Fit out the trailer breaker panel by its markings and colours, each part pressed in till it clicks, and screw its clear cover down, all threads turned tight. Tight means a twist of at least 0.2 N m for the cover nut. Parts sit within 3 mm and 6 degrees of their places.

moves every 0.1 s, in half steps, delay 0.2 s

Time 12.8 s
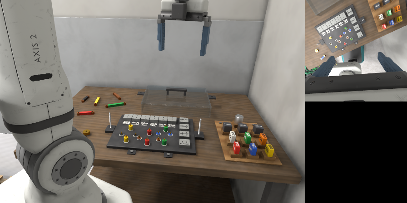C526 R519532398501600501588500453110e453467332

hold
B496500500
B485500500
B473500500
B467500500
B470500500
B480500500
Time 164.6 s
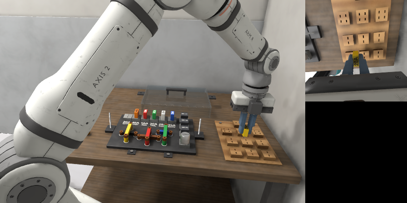C526 R571594396500600501599500488012e503491353

R395484551
R398486552
R397490550
R397490550
R395492551
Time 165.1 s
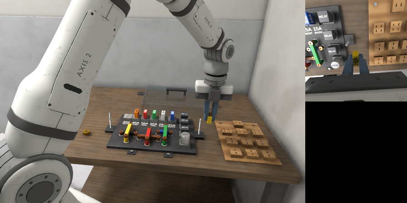C526 R545591408501600501599500488012e487483355

R396494553
R395498551
R395498551
R395500551
R398502552
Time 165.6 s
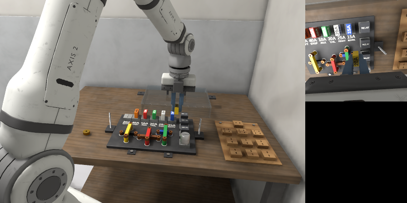C526 R519589421500600501599500488012e475479358

R398504552
R397506550
R397514550500498500500
R401524550
R415538544
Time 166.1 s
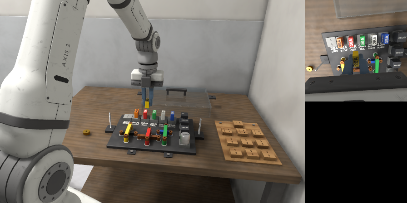C526 R495590433500600501599500488012e464478362

R432546534
R458542520
R480532510
R494518501
hold
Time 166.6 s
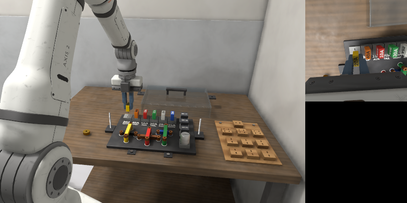C526 R475600443500600501599500489012e458482372

R502500499
hold
hold
hold
hold
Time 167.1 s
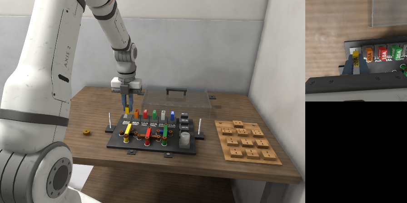C526 R475601443500600501599500489012e459483373

R500502500
R500508500
R500512500
R500512500
R500512500
R500512500
R500512500
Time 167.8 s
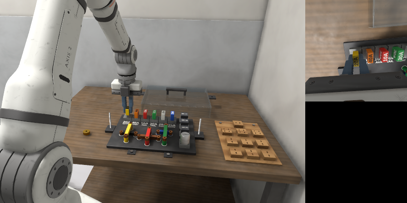C526 R475604443500600501599500489012e459484374

R500510500
R500512500
R500512500
R500518500
R500522500
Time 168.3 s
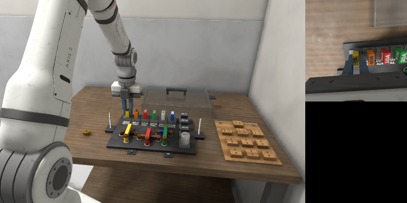C526 R475606443500600501599500489012e459484375

R500526500
R501530502
R501536502
R501540502
R500504504
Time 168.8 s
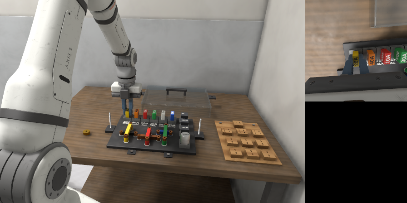C526 R475606443500600501599500489012e459485376

R501504502
hold
hold
hold
hold
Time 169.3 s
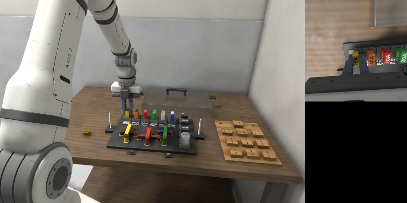C526 R475606443500600501599500489012e459485376

R500500500
hold
hold
hold
R500500500500500500510
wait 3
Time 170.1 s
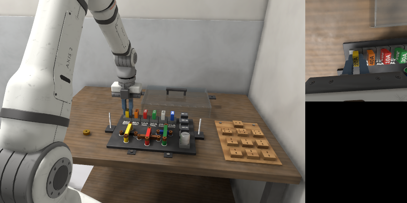C526 R475606443500600501599500489012e459484375

hold
R500488500
R501466502
R504456502500502500500
R507460503500506500500
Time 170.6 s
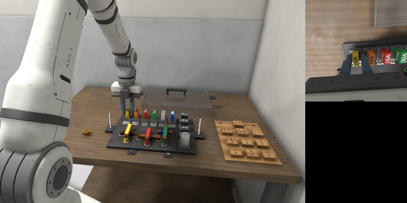C526 R475605443500600501599500489022e459484375

R523470514500520500500
R547470535500540500515
R570472551500560500500
R583476560500570500500
R586478563500576500500
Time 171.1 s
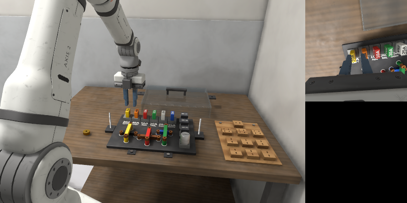C526 R479596446500600501597500475022e460483373

R587480564500576500500
R590482565500576500500
R590484565500576500500
R588484566502578499500
R588486566501578497500
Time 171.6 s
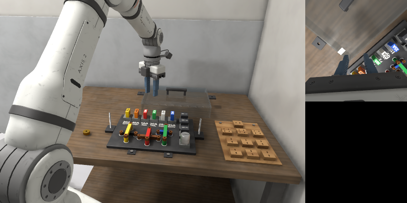C526 R499591460500600501568501427037e470493383

R584490562499572498500
R578494556500566500500
R558500542502550499500
R536506525502532499500
R514508512502516499500
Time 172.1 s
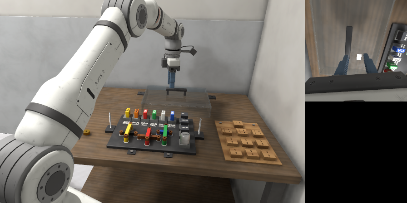C526 R522587477500600500504500400037e482511395

R506504506
hold
hold
R500502500
R501514502
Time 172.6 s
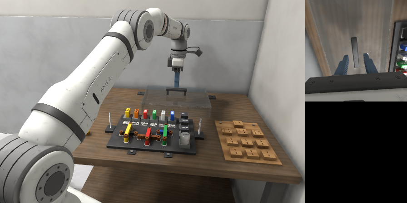C526 R527589481500600501488501401037e486518398

R502528503
R502538503
R501540502
R499530498
R499518498
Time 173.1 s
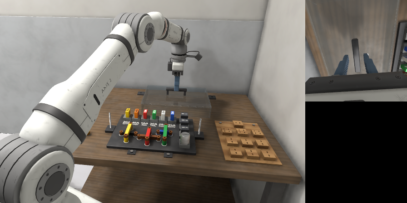C526 R528594482500600501488501401037e486520399

hold
hold
R500500500500500500462
hold
hold
hold
